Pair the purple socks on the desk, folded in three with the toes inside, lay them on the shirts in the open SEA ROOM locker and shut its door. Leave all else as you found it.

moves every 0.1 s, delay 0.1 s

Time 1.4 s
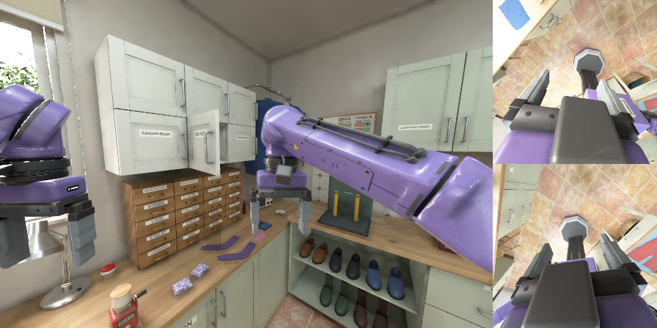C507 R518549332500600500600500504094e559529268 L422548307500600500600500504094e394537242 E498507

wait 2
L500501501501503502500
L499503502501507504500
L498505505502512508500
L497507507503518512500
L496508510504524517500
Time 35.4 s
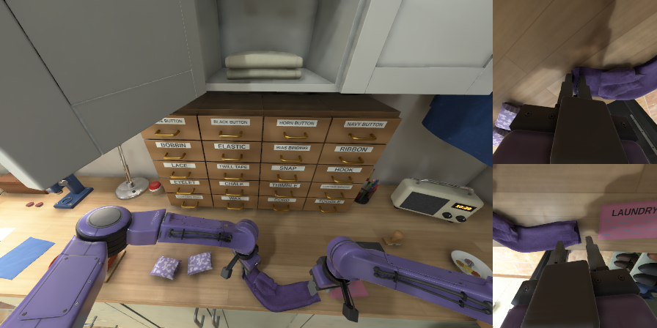C537 R557660292493600499599507515041e631585251 L500670310504600496565494425013e421586298 E498537

R508498502 L505504492496500497494
R517496505500499500500 L505504493496500497500
R524494507 L504504494
R527493508500498500500 L503502495499500499500
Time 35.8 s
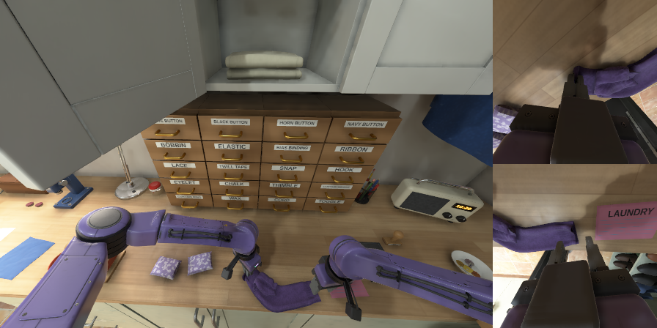C537 R560659292493600499599507515041e632584249 L502670308507599492565489425005e421587298 E498537

R528493508500498500500 L505490493503499503500e505494502
R526493508 L509477489506498505500
R519495506 L516469482505492505500
R511497503 L523470475502485502495
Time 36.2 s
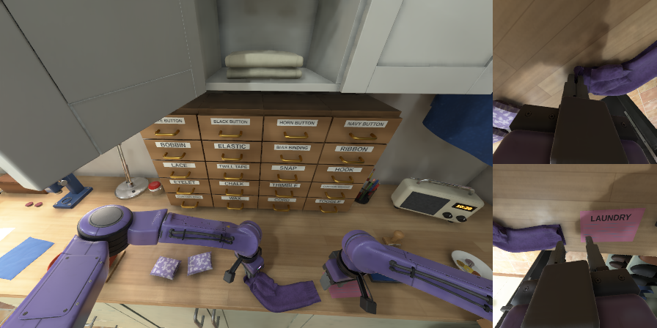C537 R568657295493600499598507517041e633581242 L504666305505600495566493425005e422586298 E498537

R505499501 L527481472499479500500
L529491473498477498500e523492504
L528502479499481499500
L524510483500486499511
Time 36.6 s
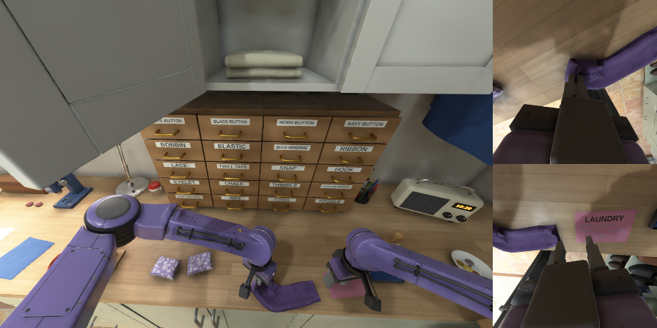C537 R570656295493600499598507517041e634580241 L512660297505600496580494440004e429578300 E498537

L516511490500492500500
L506509496500496500526
L498505501
L497503502
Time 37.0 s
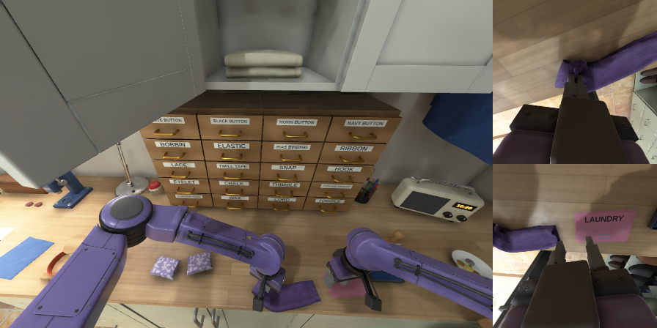C537 R570656295493600499598507517041e633580240 L517663294505600497585494448014e435579300 E498537

L506502496
L519500488e519504500
L529494482
L529486482
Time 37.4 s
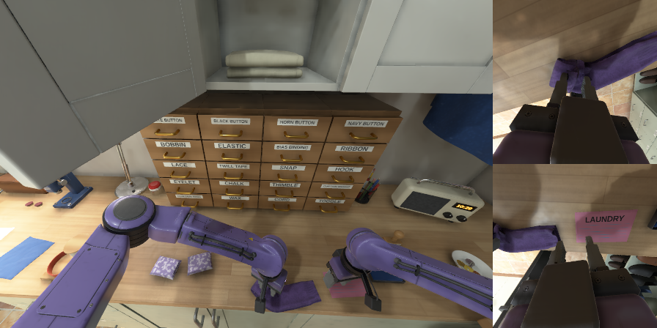C537 R570656295493600499598507517041e634581240 L519664293506600496585493448030e436580300 E498537

L508478491501501500500
R497500499 L483473503502502500497e479483500
R485502497 L458472515502504500500e455481498
R470505495 L444475521502505500500e441484495
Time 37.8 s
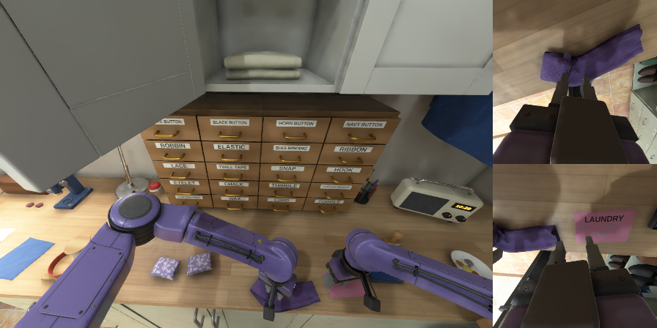C537 R570657295493600499598507517041e633580241 L521658290505600498585494447027e440577300 E498537

R459508493 L437477525503505500500e435485490
R456509493 L435478526503505500497e433486485
R467508494 L434479526503505501500e433487480
R480504496 L434479526503505501500e435489475
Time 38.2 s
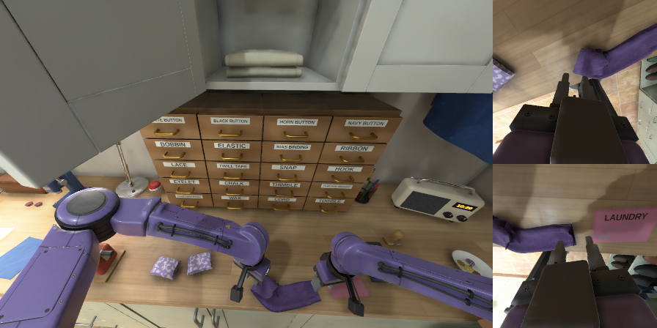C537 R559658293493600499598507517041e632584248 L503649298506600500582495443024e422572298 E498537

L434479526503506502500e437492471
L434478526503505501496e442495467
L434478526503506502500e445496464
L437480525503505501500e449497462
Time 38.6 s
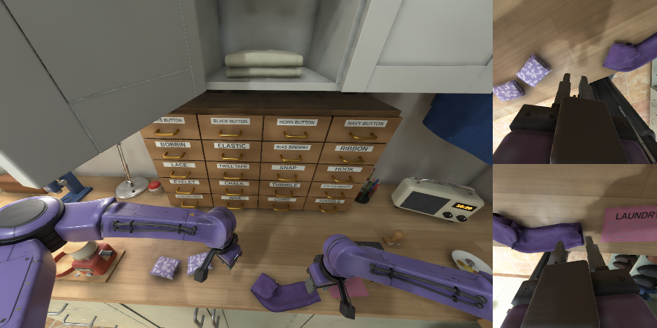C537 R555659293493600499598507517041e631586253 L483643306505600503579498438020e402569290 E498537

L453486518e465498471
L472492510501502501500e481498483
Le494500494
hold
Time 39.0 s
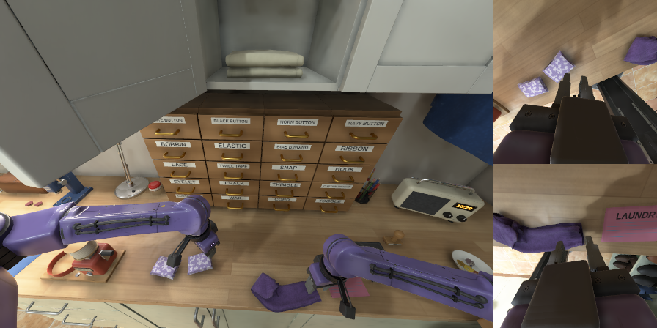C537 R556659293493600499598507517041e631586253 L469638311505600506576500435020e389568280 E498537

hold
hold
hold
R500495500e500497499 L500495500e500495500
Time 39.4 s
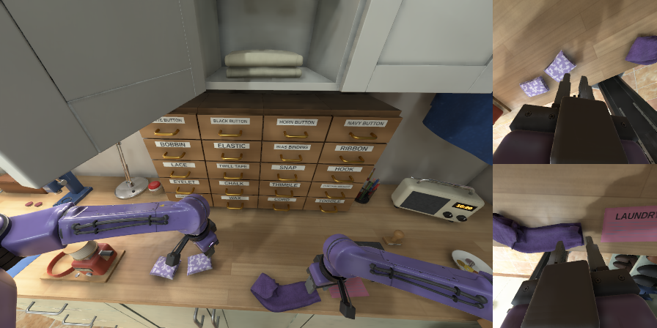C537 R555659293493600499598507517041e631586253 L468638311504600505576500435020e389568280 E498537

R500487500e500489499 L500486500e500486500
R500477500e500479499 L500476500e500477500
R500471500e500472499 L500471500e500471500
R500471500e500470500 L500471500e500470500
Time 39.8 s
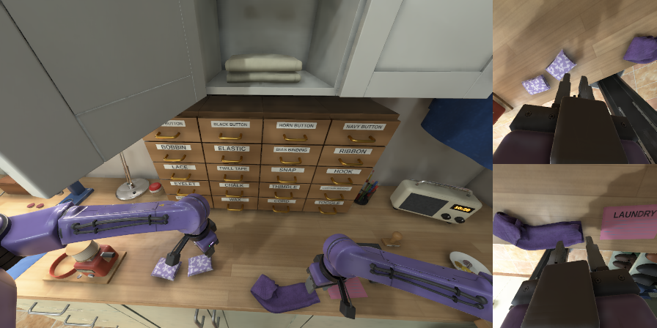C537 R555659293493600499598507517041e631588253 L468638311504600505576500435020e388569279 E498537

R500476500e500476500 L500477500e500476500
hold
hold
hold
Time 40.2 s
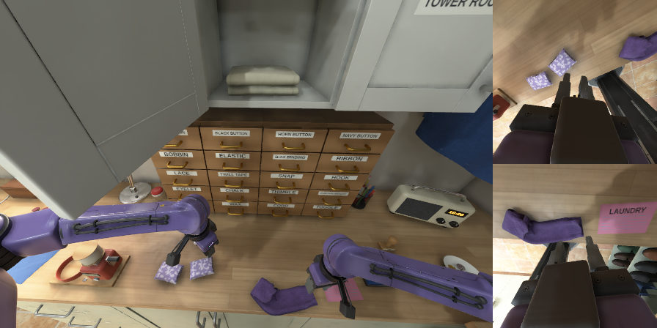C537 R555659293493600499598507517041e631587253 L468638311504600505576500435020e389569280 E498537

hold
R500518500500499500500
R500536499
R500553499500498500500
R499557499
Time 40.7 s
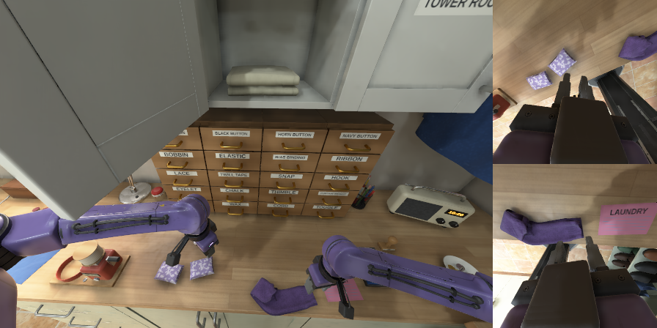C537 R556663293493600499598507518041e630588254 L469638311504600505576500435020e389568280 E498537

R499549499
R499537499500499500489
R498521499500500501500
R496510499500500501480
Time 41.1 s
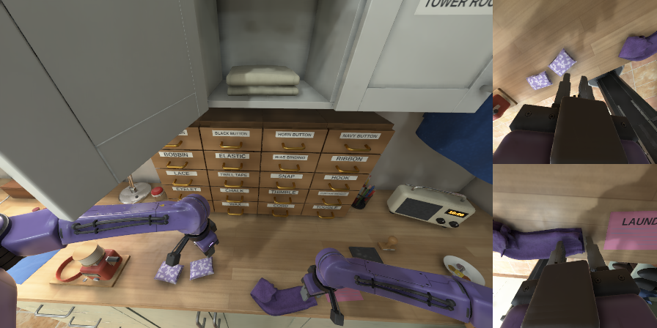C537 R555679292493600498598507519040e628593257 L468638311504600505576500435020e389568280 E498537

R494504499500500502500
R493504498500500502490
R493504498499500503500
R493504498499500502495
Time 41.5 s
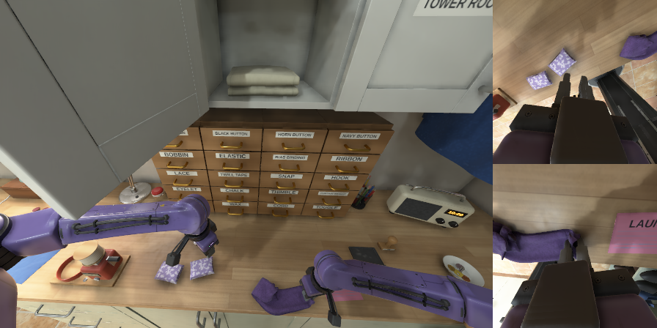C537 R554680293491600499598509519010e628594258 L469638312504600506576500435020e389568280 E498537

R493504498499500502495
R493504498499500502500
hold
R495502499
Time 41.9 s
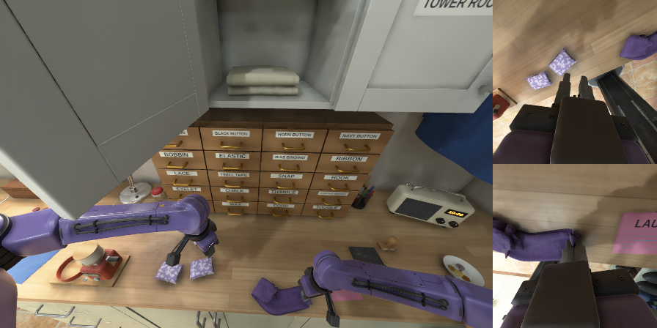C537 R552680292489599498597511519005e627594259 L468638312504600505576500435020e389568280 E498537

R494489499500500499490
R490475498500500497500e498499505
R485462497501501496500e497498508
R480456496501504496500
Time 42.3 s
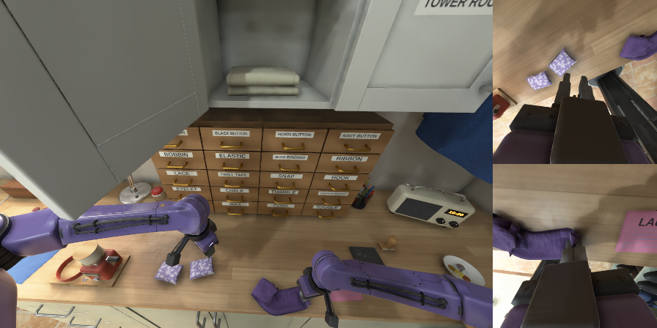C537 R550678292489599498598511519005e627594259 L468638311504600505576500435020e389568280 E498537

R472462494501510497500
R464470493500516498500
R458479493500521499500
R456484494500523500500e472513538
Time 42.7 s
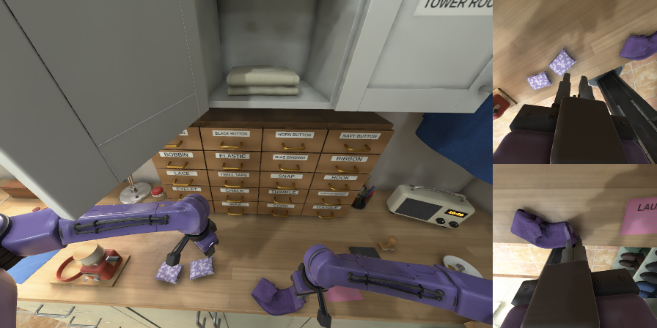C537 R543666290493600499599507511005e625594265 L468638311504600505576500435020e389568280 E498537

R457492498500524500500
R460499502500524500500
R464508507500525500500
R467514511500524501500
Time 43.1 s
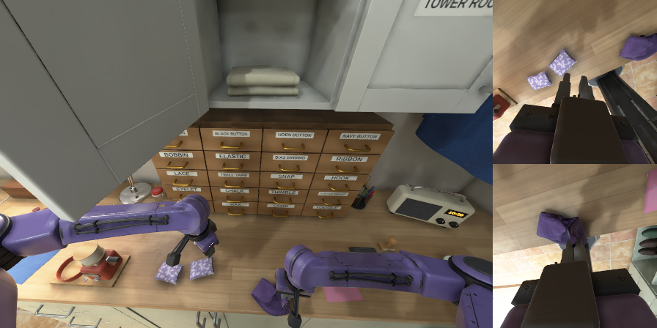C537 R529663289493600501599507487005e616598277 L468638311504600505576500435020e389568280 E498537

R469519513500522501500e471517521
R471522513500518501500e473519516
R475525511500513500500
R479525509501507500510
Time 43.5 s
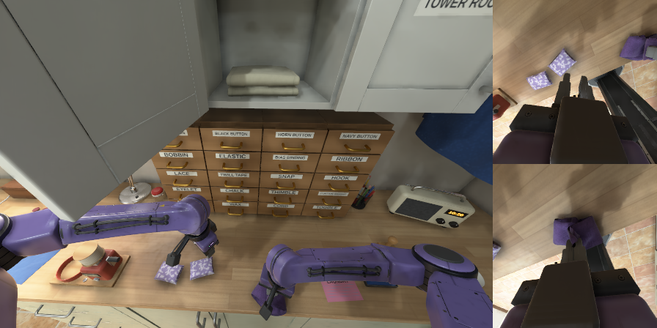C537 R519668292494600502593507464005e606603284 L468638311504600505576500435020e389568280 E498537

R488518506
R496510502501501501515
R502502499500500501500
R504499498500500500505
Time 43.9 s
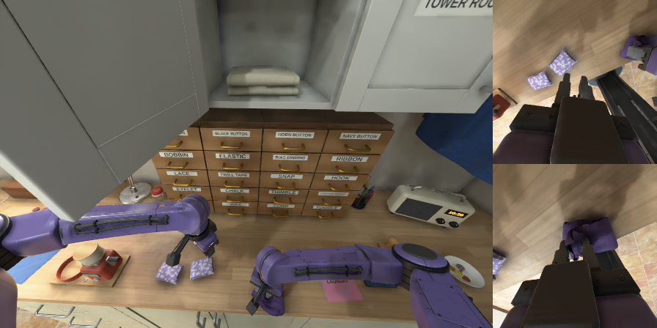C537 R514674295494600503590507458030e601607287 L469638311504600505576500435020e389568280 E498537

R497495502499497499500
R489489507499495498515
R489478509498489496500e484491515
R495470508498482494522e486484516
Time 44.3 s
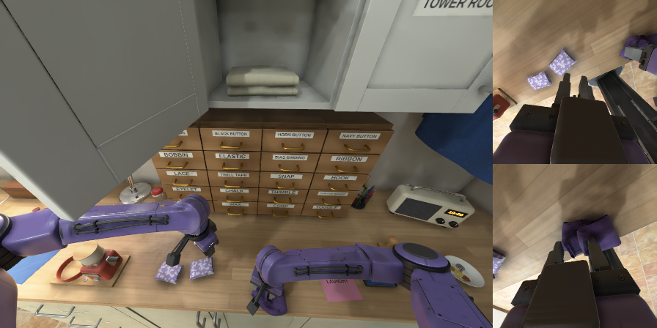C537 R514673295494600502591506460050e600606288 L468638311504600505576500435020e388568280 E498537

R500473505499465494500e493489510
R502483501500448496522e496494505
R501493500500434498500e498503500
R500498500500430500500e501504498
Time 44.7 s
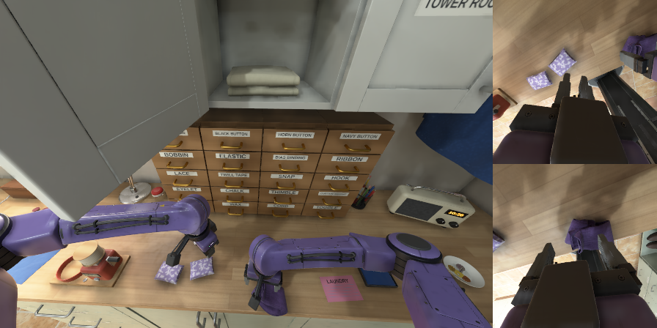C537 R513665297500600500599500488094e597603291 L469638311504600505576500435020e389568280 E498537

R500500501504442502500
R501501503508458506500
R501501503511472509500e521510481
R501501504512479511500
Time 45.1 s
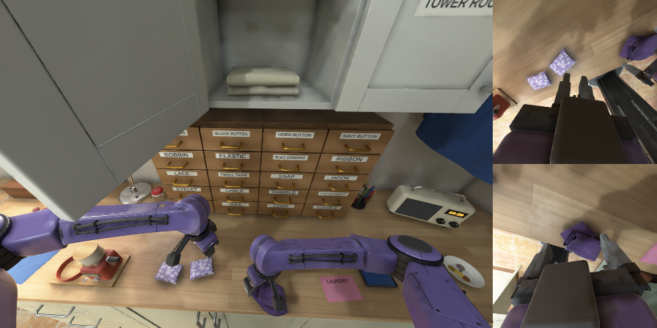C537 R513665297497600502586501551094e598604290 L469638311504600505576500435020e389568280 E498537

R501501503512482512500
R500500504512482512500
R500500503512482512500
R500500503512482512500
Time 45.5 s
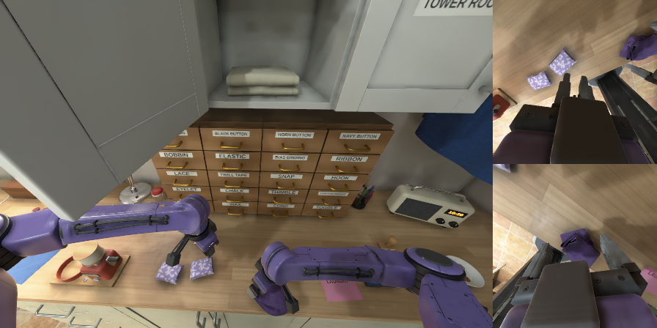C537 R513665298483598513573503569094e605606283 L468638311504600505576500435020e389568280 E498537

R501500502512482512500
R502500501512482513500e527498469
R505501498512484514500
R509501495512487516500
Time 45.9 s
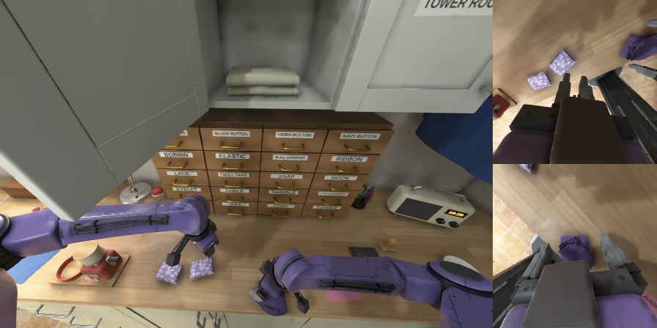C537 R513665299468593520557502582094e613606275 L468638311504600505576500435020e389568280 E498537

R514501491512490518500
R519501486512493519500
R523501482511494521500
R524501481511495520500
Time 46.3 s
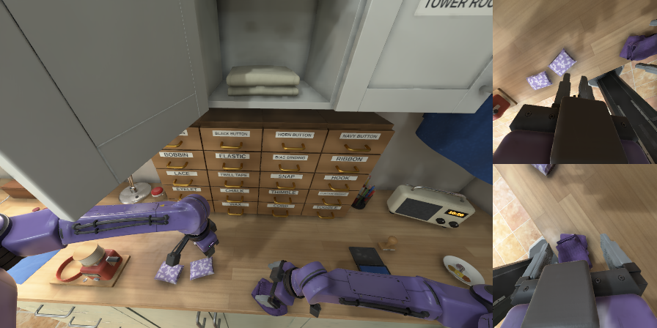C537 R517665297449582526546500589094e624602261 L468638311505600505576500435020e389568280 E498537

R518500485508496516500
hold
hold
hold
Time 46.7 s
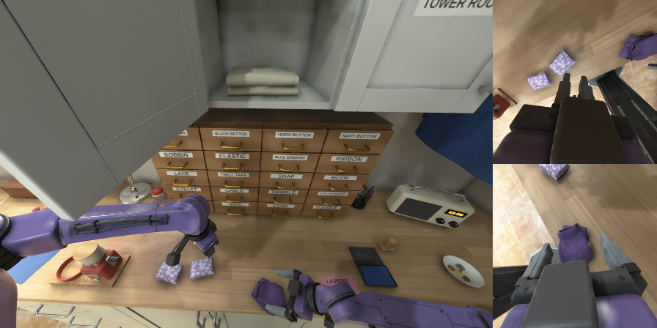C537 R523666293434569531542499591094e631594248 L468638312504600505576500435020e388568280 E498537

hold
hold
R496517499501500503500
R491532498503500506500
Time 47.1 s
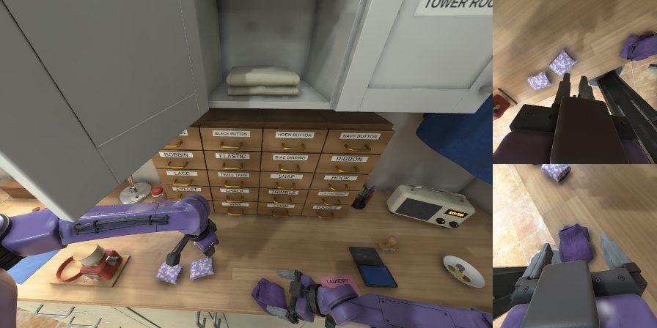C537 R523666292433568531542500591094e631593248 L468638311504600505576500435020e389568280 E498537

R489540498e490534501
R489534499502500505481e491532497
R493521500e493523495
R495510500500500501464e496514496
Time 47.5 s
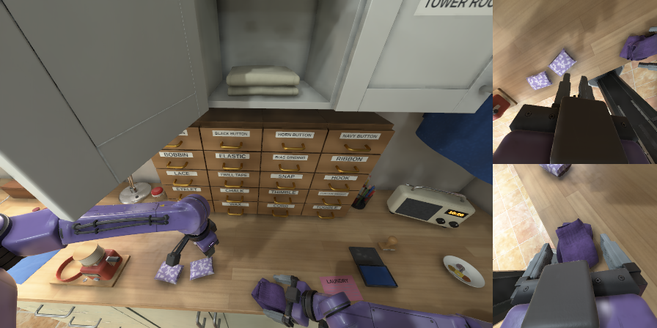C537 R520675292430564532542500591093e629601248 L468638311504600505576500435020e389568280 E498537

R497504500
R498501501500500499490
R498501501500500500490
R498501501500500500490
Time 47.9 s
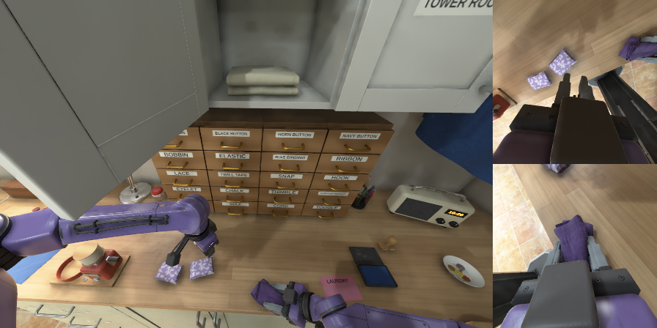C537 R519678292429563532542500591047e628605248 L468638311504600505576500435020e389568280 E498537

R498501501500500500490e498505496
R498501501500500500490
R498501501500500499490
R499501501500500499490
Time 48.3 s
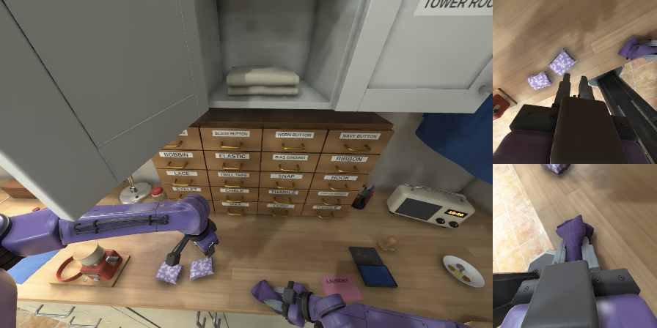C537 R518678292429563532542500591027e627606247 L468638311504600505576500435020e389568280 E498537

R499500501500500499490
R500497503500500500490
R500482513500500500491
R501464524500500500492
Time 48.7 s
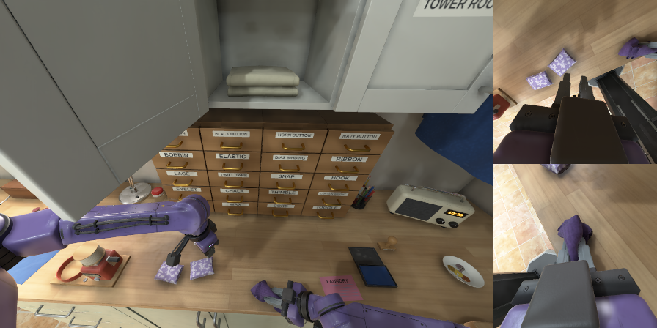C537 R518678292429563532542500591016e627606247 L468639311504600505576500435020e389569280 E498537

R501449533501500500493
R501445535500500500494
R501458526500500500494
hold
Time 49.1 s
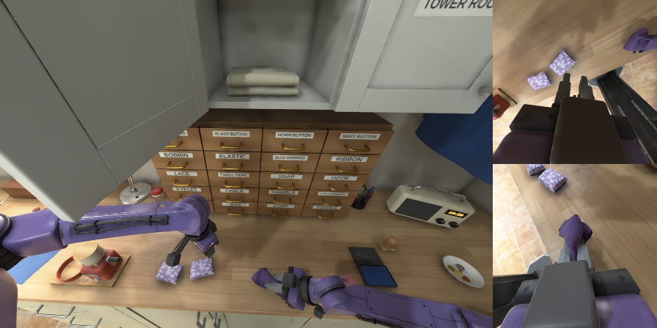C537 R518666301430563533542500591013e628600251 L468639311504600505576500435020e389568280 E498537

hold
hold
R500499500
hold
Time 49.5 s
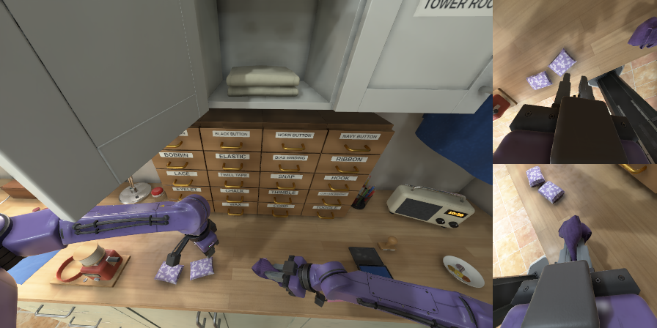C537 R518660304429563532542500591013e629597252 L468639311504600505576500435020e389569280 E498537

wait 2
R499480510500504499500
R498460520499508499500
R497442529499512498500e500493509
R497435531499513498500e498493513
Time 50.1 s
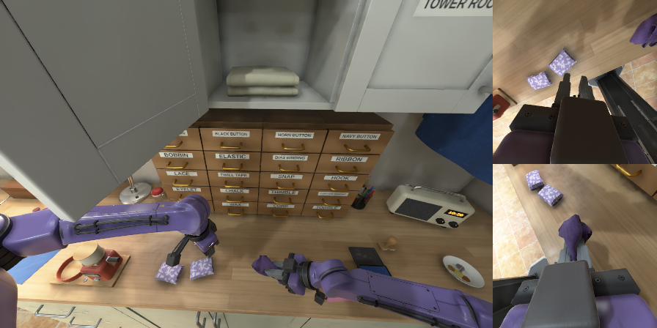C537 R518655306431563534544500590013e629596253 L468639311504600505576500435020e388569280 E498537

R497433531499513498500e496494517
R498432531499513498500e493494522
R499431530499513498500
R499431527499513498500
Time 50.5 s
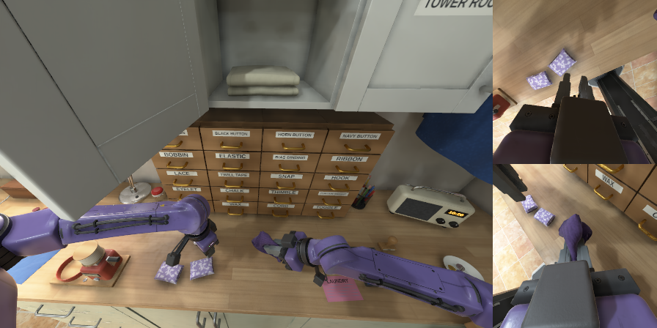C537 R518635316438566542556500583012e628594257 L468638311504600505576500435020e389568280 E498537

R499430525499513498500
R500429522500513499500
R501427519502512501500e489483526
R502426516505511503500e490482521 L499496500501501499497
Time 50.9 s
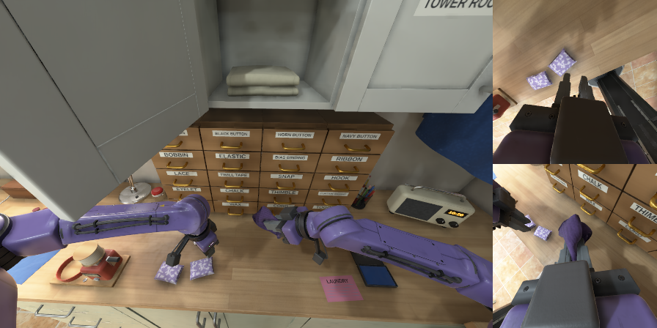C537 R517614324445568549567500574012e624590267 L468638311504600505576500435020e389568280 E498537

R502425513507510504500e490482519 L493480501505503494500
R502425510508510505500e490476517 L486460503509505489495
R503424508508510505500e493469514 L480443505513506485500
R503424505508510505500 L477435505515507483497
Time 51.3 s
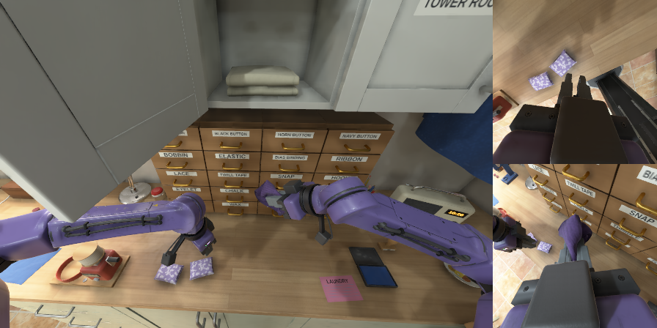C537 R518591329449563559575499566012e621584273 L467634312509599509574499433014e384568275 E498537

R504423504508510505500 L476432505516508482500
R505424503508510505500 L477431505516508482500
R506424504508510505500e487468512 L477431506516508482500
R506424504508510505500e485468512 L477431506515508482497
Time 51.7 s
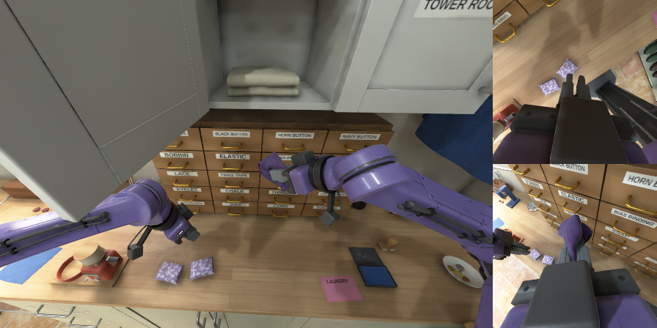C537 R519568331453555569581497558012e619574276 L460614313528593523569497427011e373569258 E498537

R505424503508510505500e484469512 L476431505515508481500
R505423503509509505500e482467510 L477430505516508481495
R505424503509509505500e481466509 L479430504516508481500
R505424503509509505500e480465507 L483430504516508482500
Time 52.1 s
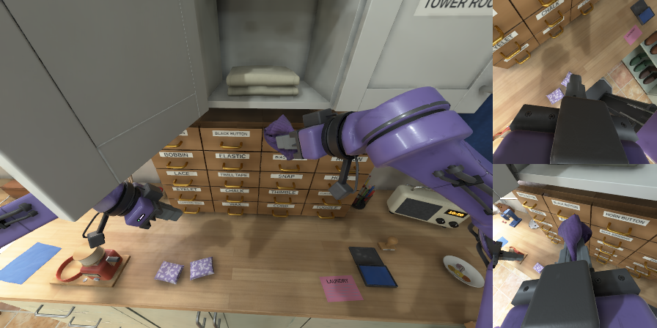C537 R521544332457547578587498549012e614564280 L453592315548581534562497421000e367571241 E498537

R506424505508510505500e478464506 L487430503515508481500
R505426509508510506500e475464506 L491429503514508481500
R502432521508509505500e472470509 L496427502513508480500
R498442536507508504500e469477513 L501426501512508479500
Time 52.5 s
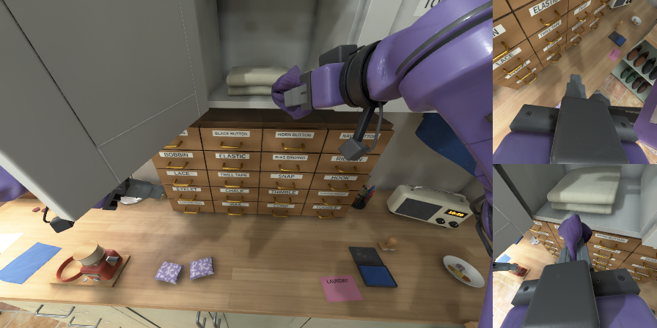C537 R522520333463538585591498540012e608553282 L448571316565563542554499416000e366573234 E498537

R495461552e467488518 L506426501512508478500
R492478564e467497521 L510426501512508478500
R490493571502502501500e468504522 L512426501511508478500
R489500574e468506522 L513429500511508480500
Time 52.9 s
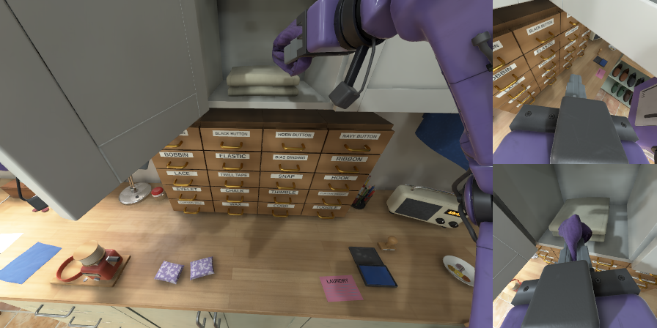C537 R521505346468532589594499534012e598547287 L449548316581541542547499412000e366572235 E498537

R488503575e466506520 L510448499508506485500
R488504574e463504519 L506469499505504491500
R487507570e463503516
R487510565e465503514
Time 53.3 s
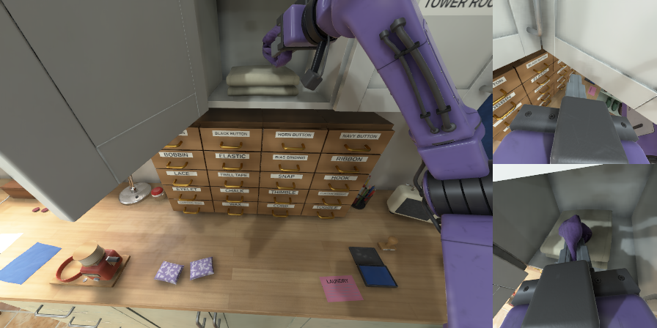C537 R517505368468532589594500534012e587548293 L452529316589522539540501408000e367569238 E498537

R489514554e472504511
R491517542e479506509
R493520533e486508507
R494521526500500500532e489509506
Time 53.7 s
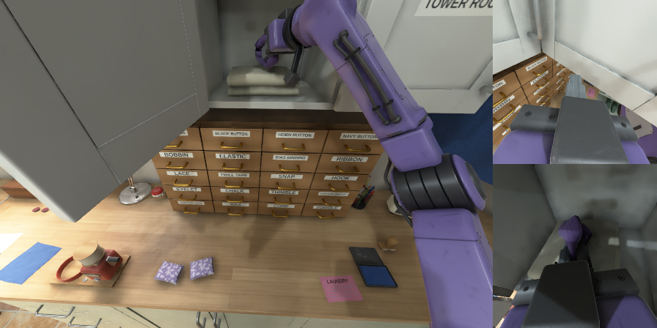C537 R514508386468531590594500534012e578549296 L452529316590521539540500408000e367569238 E498537

R496516518
R497509509500500500540
R499504502500500500540
R500501498500500500522
